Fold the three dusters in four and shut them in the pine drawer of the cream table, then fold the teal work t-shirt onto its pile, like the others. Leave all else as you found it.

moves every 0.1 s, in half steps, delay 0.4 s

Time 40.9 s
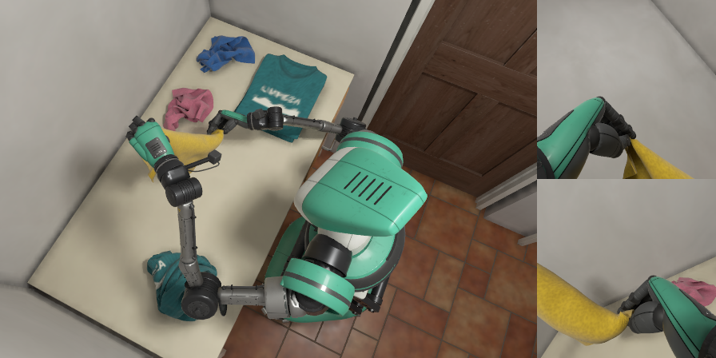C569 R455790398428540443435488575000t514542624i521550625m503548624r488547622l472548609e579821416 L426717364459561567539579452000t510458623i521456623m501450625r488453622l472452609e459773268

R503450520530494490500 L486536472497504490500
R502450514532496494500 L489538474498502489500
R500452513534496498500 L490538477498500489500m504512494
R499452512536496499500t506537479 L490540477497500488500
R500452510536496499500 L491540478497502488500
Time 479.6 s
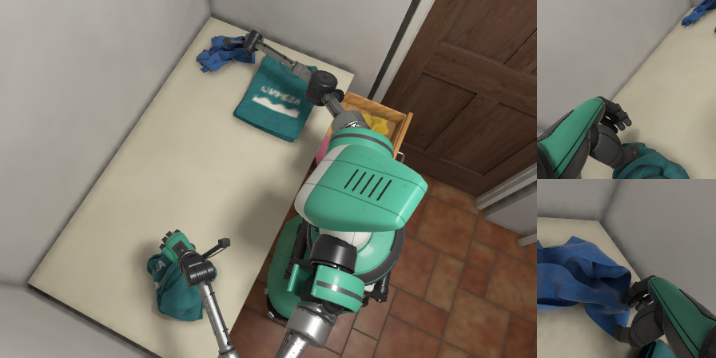C569 R485843521500600498500502600039t515520625i521574625m504574625r488574622l472577609e548786440 L437801307488598513568518428032t515477624i521430625m504429625r488429621l472427609e498757208

R500502500
hold
R500502500
R500502500
hold
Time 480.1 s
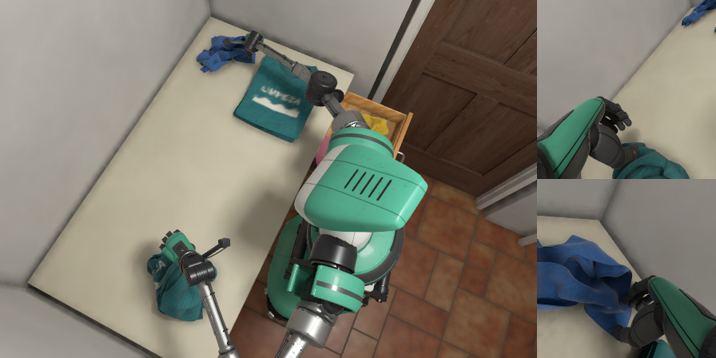C569 R485844521499600498500502600039t515520625i521574625m504574625r488574622l472577609e548787439 L437801307488598513568518428032t515477624i521430625m504429625r488429621l472427609e498757208

R501504498
Rm500500501
hold
R500504500
hold
hold
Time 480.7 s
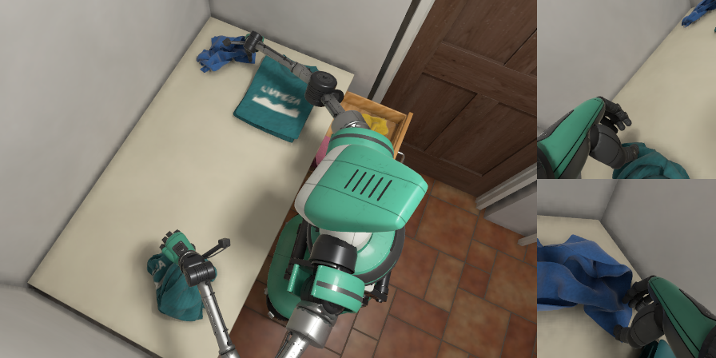C569 R485844521499600498500502600039t515520625i521574625m504574625r488574622l472577609e548787439 L437801307488598513568518428032t515477624i521430625m504429625r488429621l472427609e498757208

Rt500506500i500496500m500495500r500495500l500495500
hold
R500506500497500500500t500505500i500496500m500495500r500495500l500495500
Rt500505499i500496500m500496500r500495500l500495500
Ri500496500m500496500r500495500l500495500
Rt500504500i500496500m500496500r500495500l500495500
R501506498497500500500i500496500m500496500r500495500l500495500
Rt500503500i500496500m500496500r500495500l500495500
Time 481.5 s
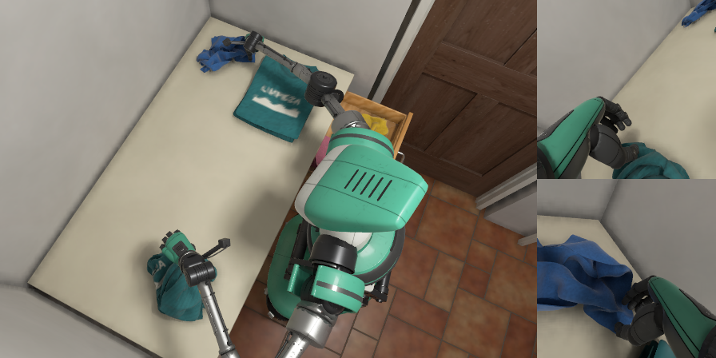C569 R485844521499600498500502600029t515525625i521570625m504569625r488569622l472572609e547787439 L437801307488598513568518428032t515477624i521430625m504429625r488429621l472427609e498757208

R501506498497500498500t500504500i501496500m500496500r500495500l500494500
R500506500497500498500t500504500i501496500m500496500r500495500l500494500
R500506500496500499500t500504500i500496500m500496500r500495500l500494500
Rt500504500i500497500m500496500r500495500l500494500
R501506498497500500500t500504500i500497500m500496500r500495500l501494500
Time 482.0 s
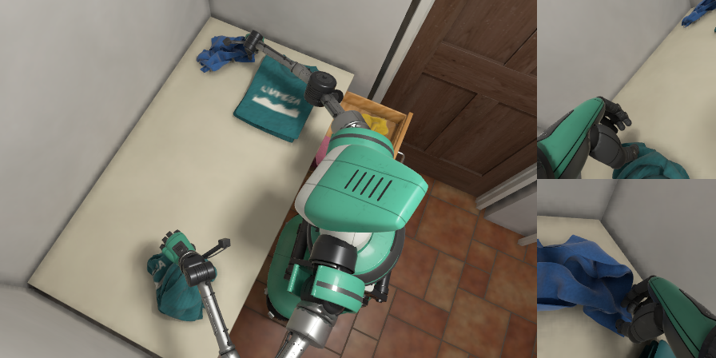C569 R484844521499600497500503600019t515530624i520565625m504563625r488562622l472564609e547787439 L437801307488598513568518428032t515477624i521430625m504429625r488429621l472427609e498757208

R501506498497500500500t500504500i500497501m500496501r500495500l501494500
R500506500496500499500t500505500i500497501m500496501r500494500l500495500
Rt500505500i500496500m500496500
R500508500496500499500t500506500i500494500m500494500
Rt500508499
